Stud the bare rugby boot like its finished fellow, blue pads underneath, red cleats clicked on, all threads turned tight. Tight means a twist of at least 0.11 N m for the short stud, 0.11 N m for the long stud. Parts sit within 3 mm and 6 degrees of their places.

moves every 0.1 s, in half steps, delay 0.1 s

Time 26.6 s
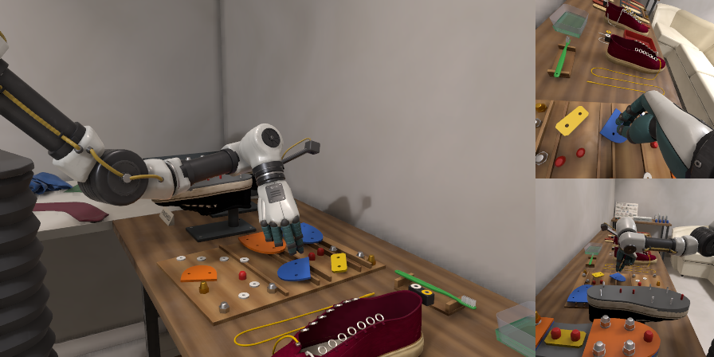C514 R514586462521597515509513401000t515540624i524550626m506551625r491541566l479539560e432543438

Rt500507497i499496498m500496498r499500497l501500497
Rt500505499i500498499m500497499
R498490499499500502500t500501500i500501500m500501500r500500498
R498480499499502504500t500485502i503517503m501517503r500500501l500500501
R501468498495506507500t500466501i502535502m502536502r500500502
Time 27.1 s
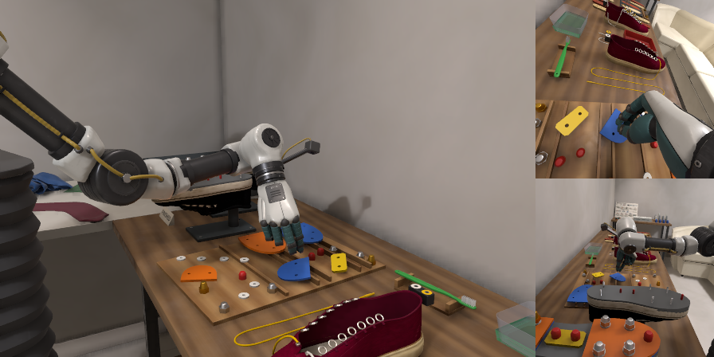C514 R514585462520597515509513401000t515541624i524551626m506551625r490540563l479539557e433542439

R504462495494512511500t500460500i500535500m500537500l500500502
R505458493497516508500i498528498m499528498r500500502l500500502
R505466493505516498500i498515498
R500480494507512492500m499506499
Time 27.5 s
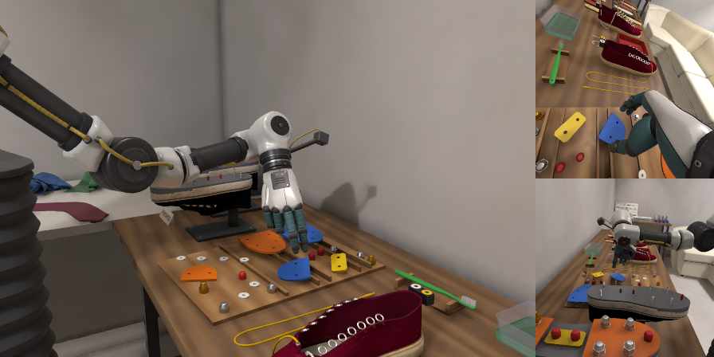C514 R515579461517598511500511401074t515502625i525590627m507591626r490540565l479539559e437537441

R499498496505508493500
R496508499
R497506501501500498500
R497500501501500498500
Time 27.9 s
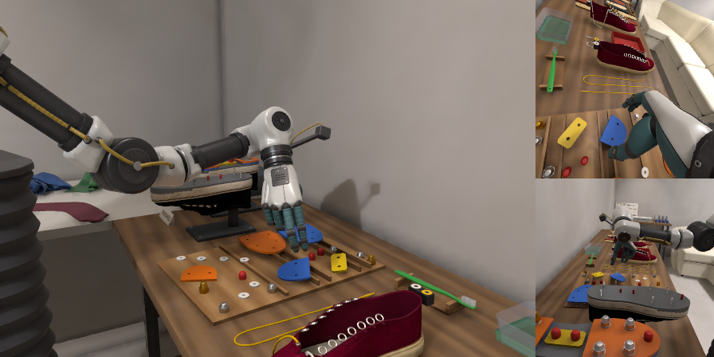C514 R516578460521597513496514401081t515499625i524594626m506595625r490540566l479539560e437538440

hold
hold
R496500499
R496514499e503518499
R496532499e504538499
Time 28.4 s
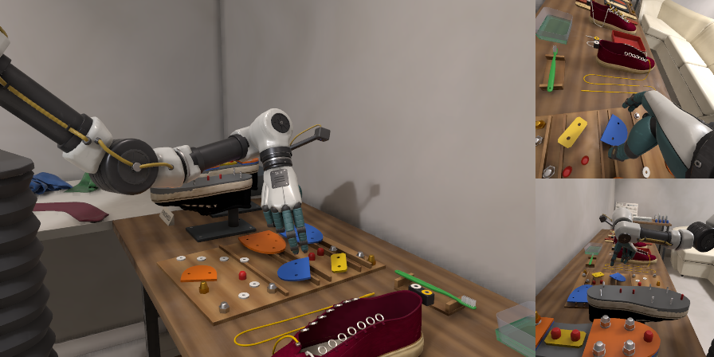C514 R516579460522597513496515401081t515499625i524594626m506595625r490540566l479539560e437539440

R498544499e504552499
R500536500500500500500e506550500
R499522502e504538499
R497504501
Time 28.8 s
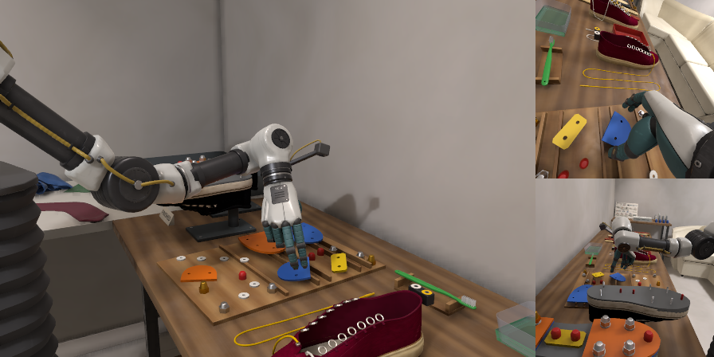C514 R516588460521597513496514401081t515499625i524594626m506595625r490540566l479539560e437549440

hold
hold
hold
hold
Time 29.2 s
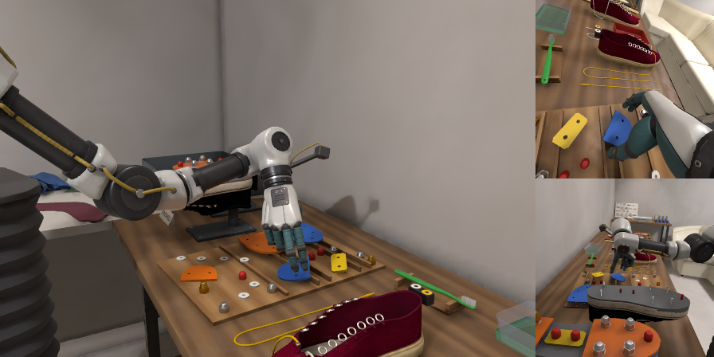C514 R516588460521597513496514401081t515499625i524594626m506595625r490540566l479539560e437550440

hold
hold
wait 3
R496498499
R496506501501500498500
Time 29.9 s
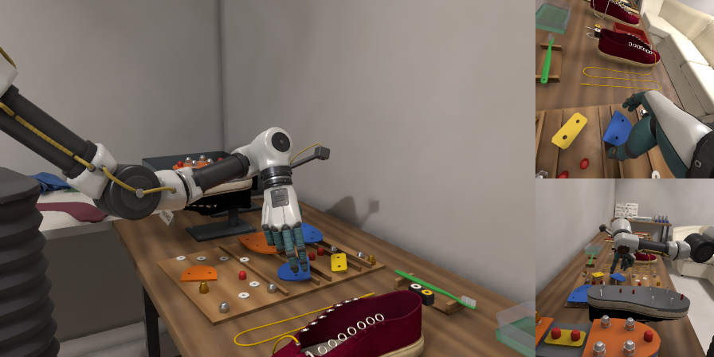C514 R516589460521597513496514401081t515499625i524594626m506595625r490540566l479539560e437550440

R496516501
R496522501
R498520499
R498516499
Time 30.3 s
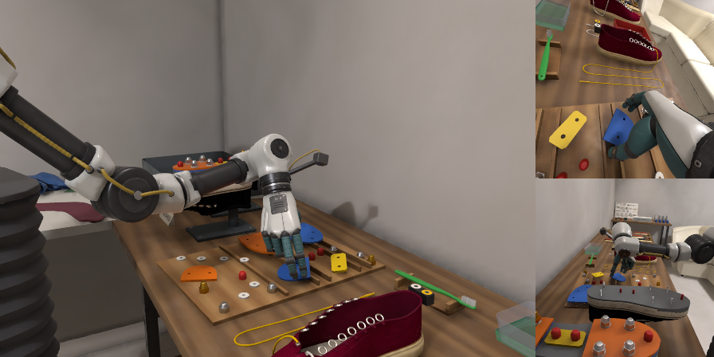C514 R515593460522597513496515401081t515499625i524594626m506595625r490540566l479539560e436551439

R498512499
hold
R497502501
hold
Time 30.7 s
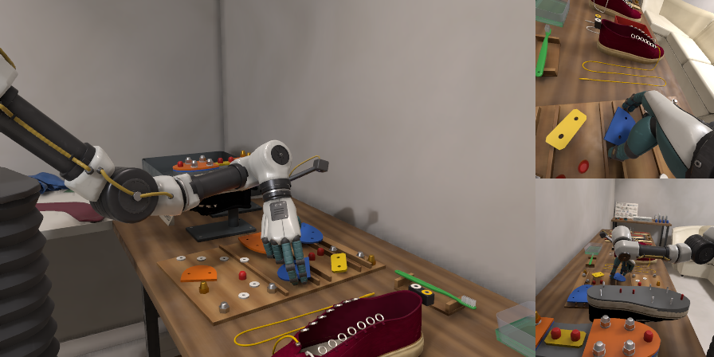C514 R515595460522597513496515401081t515499625i524594626m506595625r490540566l479539560e436551439

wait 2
Rt500504500i500497500m500495500
hold
Rt500504500m500495500
R496496499t500504500i500498500m500495500
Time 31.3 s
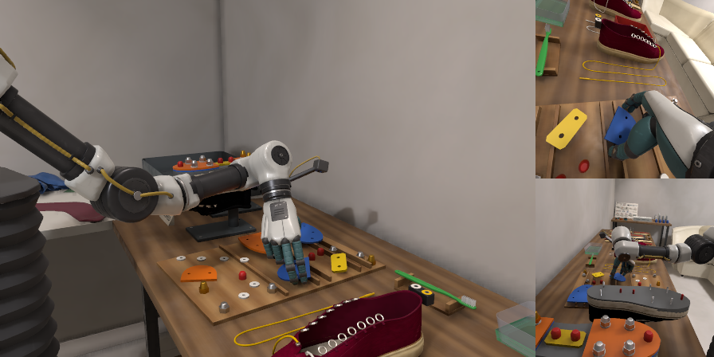C514 R516595460522597513496515401074t515502625i524592626m506591625r490540566l479539560e436551440

Rt500504500i500497500m500495500
Rm500495500
Rt500499500i500498500m501500500
Ri500497500m500501500
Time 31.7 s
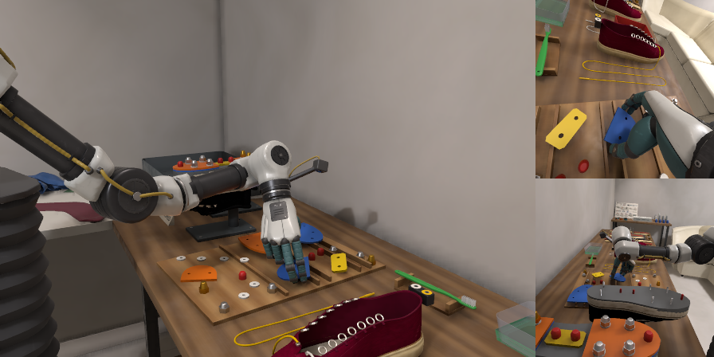C514 R515595460522597514496515401069t515505625i524589626m506587625r490540566l479539560e436551439

hold
hold
Rt500503500i500501500m500498500
Rt500508500i499499500m500496500r500500498l500500498
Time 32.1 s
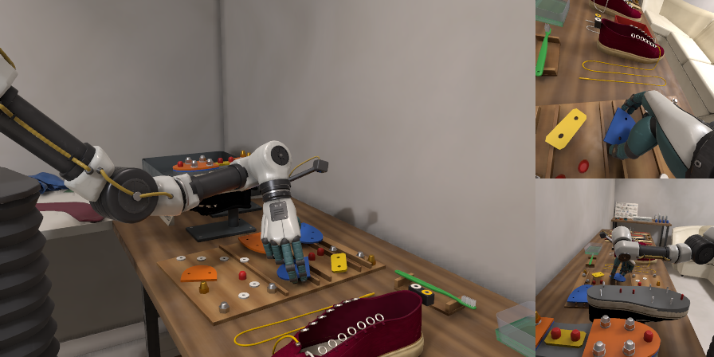C514 R515595460522597513496515401070t515503625i524588626m506588625r490540566l479539560e436551439

Rr500500497l501500497
R498494499i500497500m500496499
R498492499i500496500m500495499r500500497l501501497
R498490499t500506500r500500497
